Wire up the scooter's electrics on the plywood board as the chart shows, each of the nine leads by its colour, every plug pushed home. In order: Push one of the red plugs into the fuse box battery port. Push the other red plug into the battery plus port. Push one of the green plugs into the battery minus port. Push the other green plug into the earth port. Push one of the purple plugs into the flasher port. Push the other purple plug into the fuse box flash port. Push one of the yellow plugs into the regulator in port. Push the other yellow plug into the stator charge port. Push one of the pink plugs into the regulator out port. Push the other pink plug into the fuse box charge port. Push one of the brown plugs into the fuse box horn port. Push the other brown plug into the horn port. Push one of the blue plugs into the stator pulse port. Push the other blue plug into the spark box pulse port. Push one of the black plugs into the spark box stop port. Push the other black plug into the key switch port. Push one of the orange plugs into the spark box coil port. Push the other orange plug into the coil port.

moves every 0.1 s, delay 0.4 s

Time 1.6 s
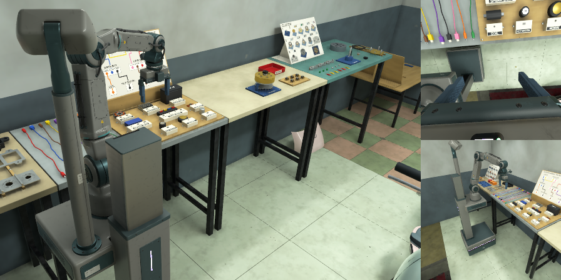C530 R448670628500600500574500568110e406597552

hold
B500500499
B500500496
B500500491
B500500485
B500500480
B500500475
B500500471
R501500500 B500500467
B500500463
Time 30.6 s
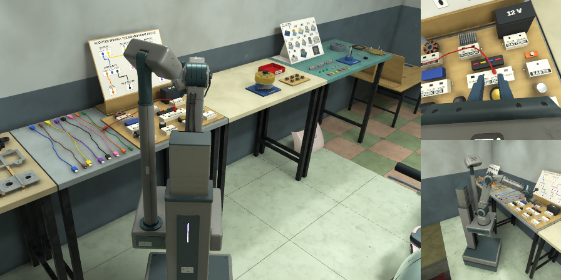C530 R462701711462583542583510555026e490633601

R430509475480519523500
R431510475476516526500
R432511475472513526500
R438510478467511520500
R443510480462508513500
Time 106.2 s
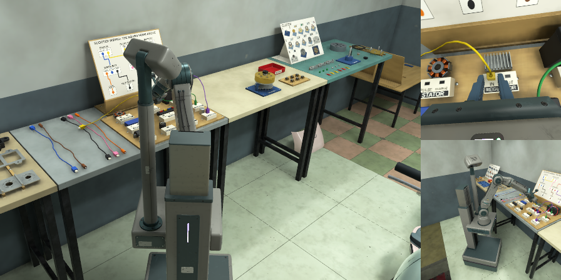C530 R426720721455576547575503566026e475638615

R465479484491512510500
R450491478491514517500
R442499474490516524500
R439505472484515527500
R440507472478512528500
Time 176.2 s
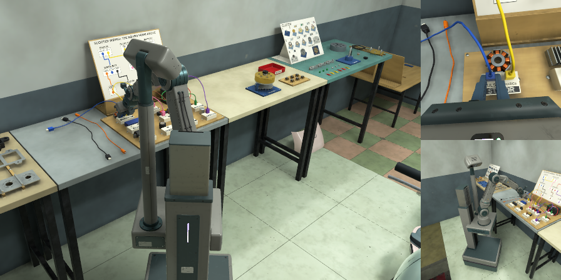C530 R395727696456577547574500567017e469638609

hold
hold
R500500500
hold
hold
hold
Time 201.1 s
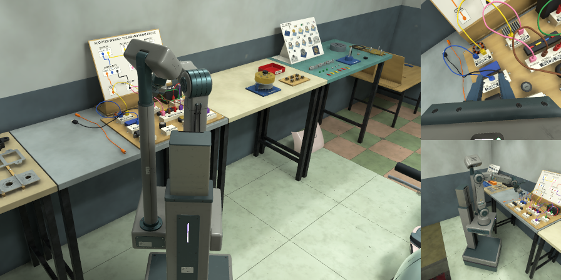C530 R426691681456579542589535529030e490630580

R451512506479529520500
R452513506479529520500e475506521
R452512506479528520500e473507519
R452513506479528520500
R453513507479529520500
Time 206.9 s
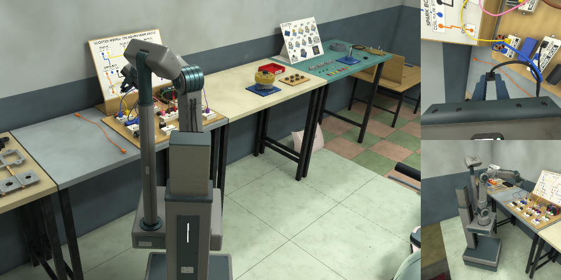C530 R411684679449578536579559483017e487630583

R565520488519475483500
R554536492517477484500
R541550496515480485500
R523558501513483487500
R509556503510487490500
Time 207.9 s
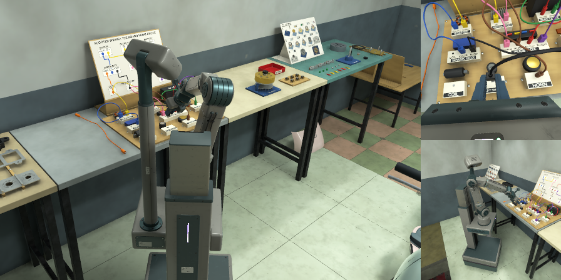C530 R457714674457577547575502566017e510633571

hold
hold
hold
hold
hold
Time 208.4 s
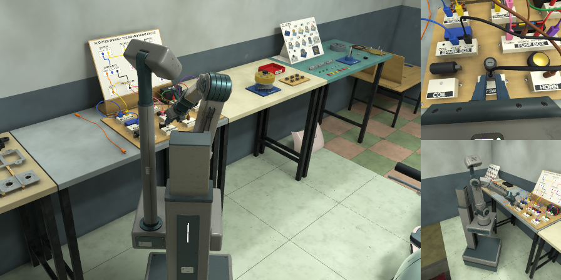C530 R456722675456577547574500567017e509633576

hold
hold
R499501499502501500500
R499502499503501499500
R500503499
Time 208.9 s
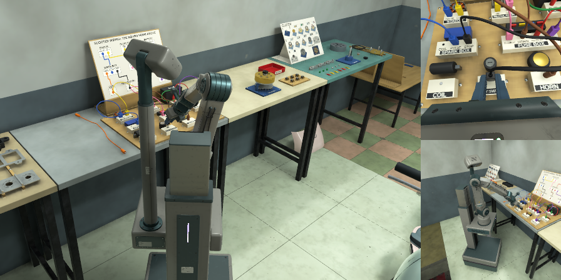C530 R456722675457577547574500567017e509633576

R500504500501500500500
R500505500
R500505500
R500505500
R500504501
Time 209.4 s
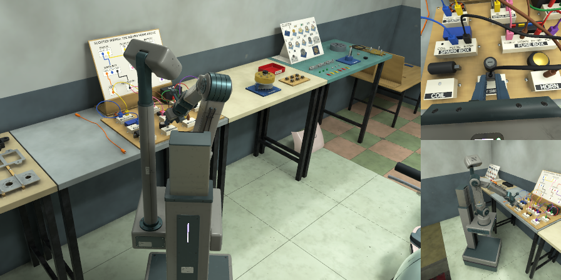C530 R456723674457576550574498567017e510633575

R499504500
hold
hold
R499505500
R499507500
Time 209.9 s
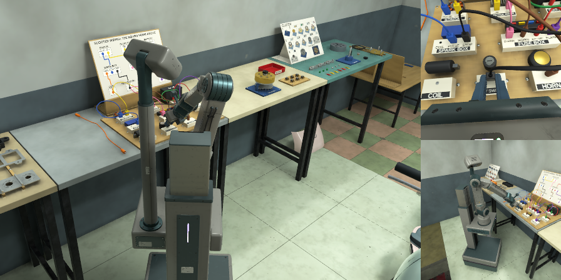C530 R456724674457575550575498567017e511633577

R499509500
R499511500
hold
R499507500
R499505500
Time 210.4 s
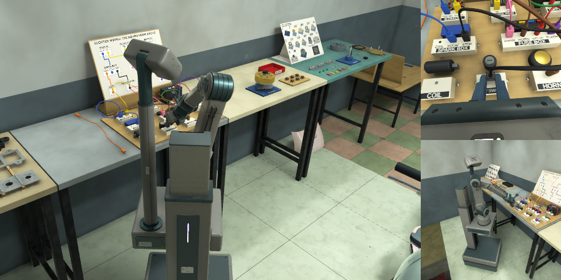C530 R456725674457575551575498567017e511633578

R499502500
R499500500
R499498500
hold
hold
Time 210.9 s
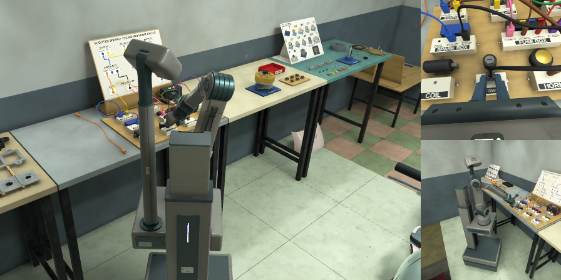C530 R456726674457575550575498567017e511633578

R500500500500500500500
hold
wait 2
R500500500500500500510
R500500500500500500509
hold
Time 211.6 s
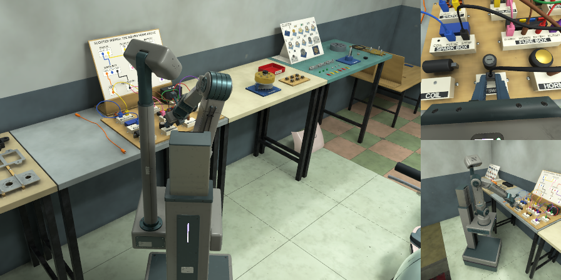C530 R456726674458576550575498567017e510633578

hold
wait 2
R503492496
R507484491
R511473486497500499500
R511468483492500497500
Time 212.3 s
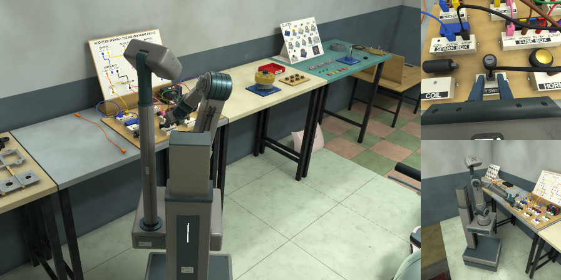C530 R456726674458576550575498567026e510633578

R503470483486500492500
R491478484480499488500
R476488482473499483500
R467494477468499479500
R460497472467499474500
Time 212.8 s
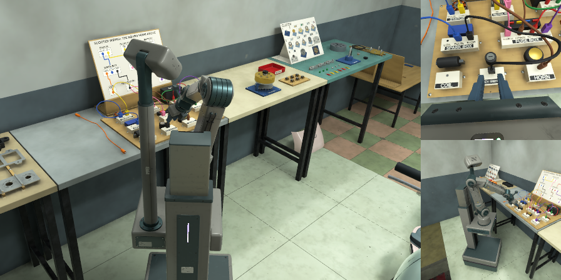C530 R460713668462582542575501567026e508633565

R455498468469498473500
R448500463477498476500
R443501459484498481500
R441504456487499486500
R442508458485500489500
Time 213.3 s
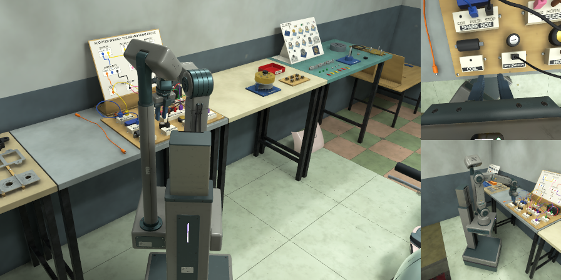C530 R445709655499600496575504566026e488630583

R448517462479500486500e445518531
R456525468474499481500
R470533479474499479500
R485535489478500481500
R496529495485501486500
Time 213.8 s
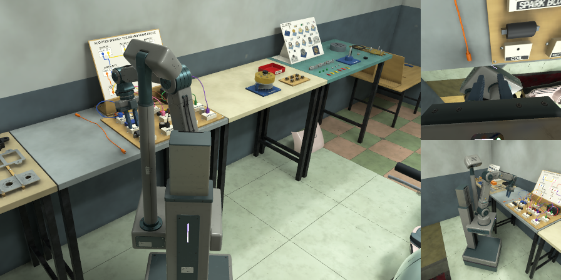C530 R418712634527591469574501567026e466635597

R498520498491500491500
R500509499
R500503500499500499500
hold
hold
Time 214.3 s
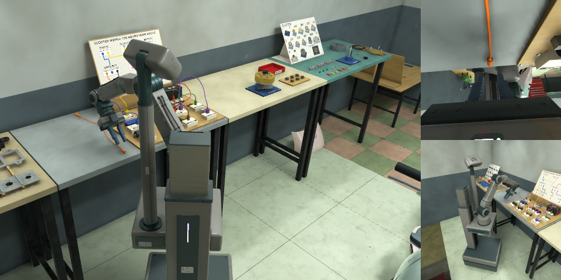C530 R410727628551565444574500567026e442650612

R502506499500502500500
R503512498500504501500
R504515497500504501500
R503514496501503500500
R503511497501502500500
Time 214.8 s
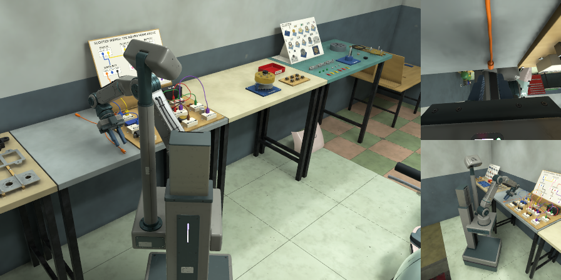C530 R410728627551564443575500567026e442650612

R502508498500501500500
hold
hold
hold
R500500500500500500474
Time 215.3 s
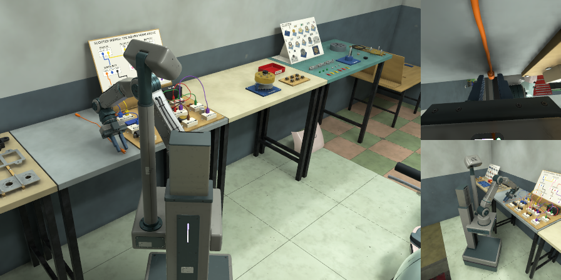C530 R411734626548565441578500563026e442651613

hold
hold
hold
hold
hold
R500492501503500502500
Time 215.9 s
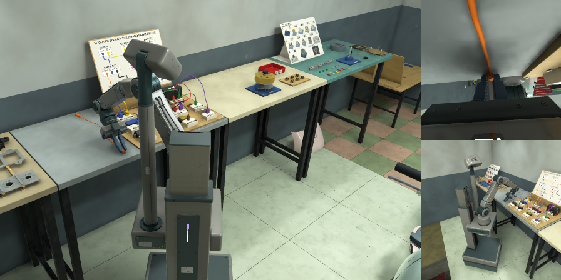C530 R411735626548565441578500563012e441651613

R501482501506500505500
R503466502513500511500
R505454504520499516500
R507448508526499521500
R510451514529499524500
R514460523531499524500
R518470530531499524500
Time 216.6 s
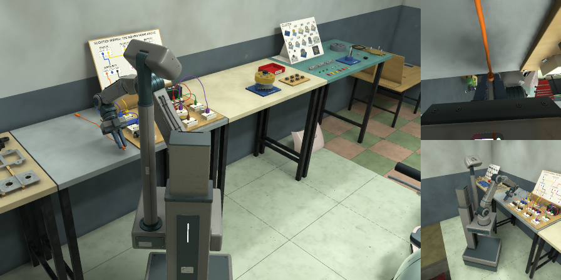C530 R412726627540576449578501563012e453641604

R520483537531498524500
R521494541531498525500
R521506544531499525500
R518515544529499523500
R509525538526499520500
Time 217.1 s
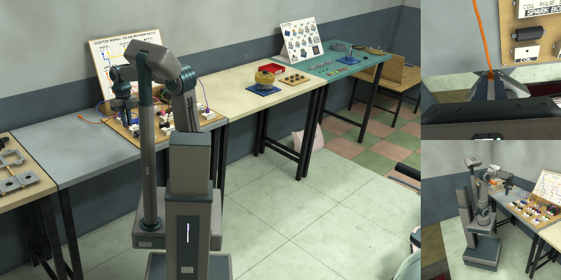C530 R418705637502600496576501565012e486631582

R498532531521500516500
R486533529513500510500
R477529531507500505500
R475520530
R478511525
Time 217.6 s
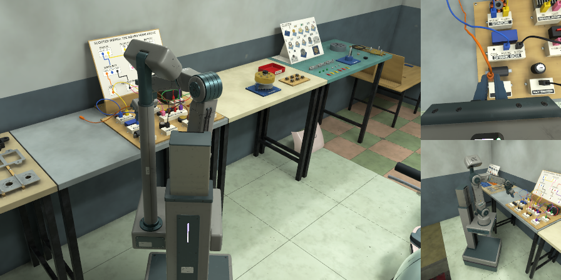C530 R425712658462583541574501567012e500631572

R484505518
R490504512
R496501505
hold
R500500500
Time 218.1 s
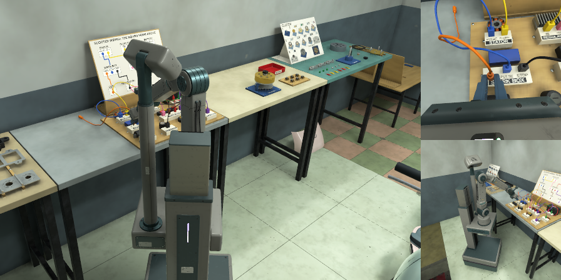C530 R414722672457576548574500567012e485631585

hold
hold
hold
R500502500
R500504500500500499500
